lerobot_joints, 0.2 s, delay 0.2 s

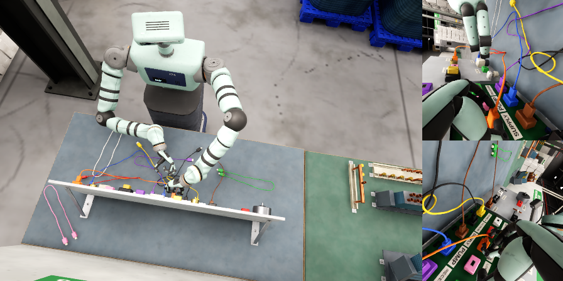R joints 56 22 -60 106 12 -71 7, 540 61 160, 91 -16 -37, 17 99 0, 30, tips 13 8 94, 13 66 92, 5 36 62. L joints 111 49 -129 85 18 14 37, 621 128 139, 55 0 -84, 2 100 2, 15, tips 14 -20 91, 14 -58 92, 6 -37 58. Torso joints 236. Base. Camera 758 259 1290, -36 0 -93, -15 99 6
{"right_j1.pos": 56.0, "right_j2.pos": 22.1, "right_j3.pos": -60.0, "right_j4.pos": 106.2, "right_j5.pos": 12.4, "right_j6.pos": -71.3, "right_j7.pos": 6.7, "right_grip.pos": 37, "right_thumb_x.pos": 13.0, "right_thumb_y.pos": 8.2, "right_thumb_z.pos": 94.0, "right_index_x.pos": 13.1, "right_index_y.pos": 65.7, "right_index_z.pos": 91.9, "right_middle_x.pos": 5.1, "right_middle_y.pos": 36.1, "right_middle_z.pos": 62.5, "left_j1.pos": 111.3, "left_j2.pos": 48.9, "left_j3.pos": -129.4, "left_j4.pos": 85.1, "left_j5.pos": 17.9, "left_j6.pos": 14.2, "left_j7.pos": 37.5, "left_grip.pos": 19, "left_thumb_x.pos": 13.9, "left_thumb_y.pos": -19.8, "left_thumb_z.pos": 90.8, "left_index_x.pos": 14.0, "left_index_y.pos": -58.4, "left_index_z.pos": 91.9, "left_middle_x.pos": 5.6, "left_middle_y.pos": -37.0, "left_middle_z.pos": 57.6, "t1.pos": 235.6, "forward.pos": 0.0, "left.pos": 0.0, "turn_left.pos": 0.0}

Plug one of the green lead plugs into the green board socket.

{"right_j1.pos": 77.7, "right_j2.pos": 30.1, "right_j3.pos": -82.8, "right_j4.pos": 106.8, "right_j5.pos": 17.1, "right_j6.pos": -74.2, "right_j7.pos": 35.7, "right_grip.pos": 27, "right_thumb_x.pos": 13.1, "right_thumb_y.pos": 13.1, "right_thumb_z.pos": 90.8, "right_index_x.pos": 13.4, "right_index_y.pos": 61.9, "right_index_z.pos": 91.7, "right_middle_x.pos": 5.5, "right_middle_y.pos": 36.6, "right_middle_z.pos": 62.2, "left_j1.pos": 111.5, "left_j2.pos": 49.1, "left_j3.pos": -129.4, "left_j4.pos": 85.5, "left_j5.pos": 18.0, "left_j6.pos": 14.0, "left_j7.pos": 37.6, "left_grip.pos": 17, "left_thumb_x.pos": 13.9, "left_thumb_y.pos": -21.0, "left_thumb_z.pos": 90.8, "left_index_x.pos": 13.6, "left_index_y.pos": -58.5, "left_index_z.pos": 91.8, "left_middle_x.pos": 5.6, "left_middle_y.pos": -37.0, "left_middle_z.pos": 61.4, "t1.pos": 235.1, "forward.pos": 0.0, "left.pos": 0.0, "turn_left.pos": 0.0}
